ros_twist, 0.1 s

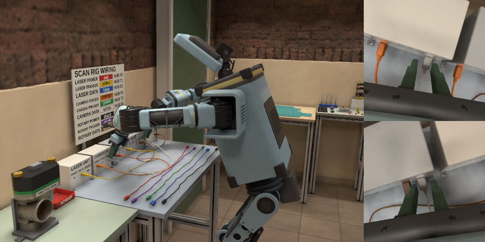R 616 -228 898, 42 -4 -91, -8 -100 0, 26. L 616 135 899, 42 4 -91, 8 -100 0, 26. Base. Camera -290 1531 1454, 35 -91 -23, -93 -36 1

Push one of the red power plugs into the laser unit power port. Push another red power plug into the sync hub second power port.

right_twist: {linear: {x: -0.088, y: -0.049, z: 0.034}, angular: {x: 0.01, y: -0.01, z: -0.70}}
right_gripper: {position: 0.022}
left_twist: {linear: {x: -0.092, y: 0.103, z: 0.044}, angular: {x: 0.00, y: 0.00, z: 0.71}}
left_gripper: {position: 0.022}
cmd_vel: {linear: {x: 0.000, y: 0.000}, angular: {z: 0.00}}
